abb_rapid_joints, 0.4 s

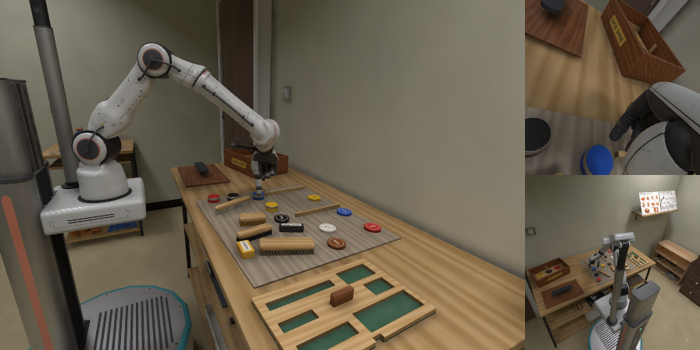R joints 21 34 94 27 69 -132, 637 -70 56, 0 1 -100, 41 91 1, 38, tips 21 25 177, 21 107 178, 9 62 106, -14 57 94, -30 55 85. Torso joints 478. Base. Camera 203 -1056 440, 40 87 -29, 91 -41 1
MoveAbsJ [20.5,33.8,94.5,26.5,68.5,-131.9], vmax, fine, tool0;
g_MoveTo 37.9;
Set_thumb [21.3,25.3,176.7];
Set_index [21.3,107.4,178.0];
Set_middle [9.0,61.6,105.6];
Set_ring [-14.1,57.5,93.8];
Set_little [-30.1,55.4,85.0];
Set_torso [477.6];
Set_base [0.0,0.0,0.0];

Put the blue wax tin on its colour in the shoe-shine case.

MoveAbsJ [20.5,34.6,95.2,27.8,66.9,-132.2], vmax, fine, tool0;
g_MoveTo 38.0;
Set_thumb [21.3,25.5,176.7];
Set_index [21.1,106.3,177.8];
Set_middle [9.1,61.9,105.1];
Set_ring [-13.9,57.7,93.6];
Set_little [-29.7,55.4,85.0];
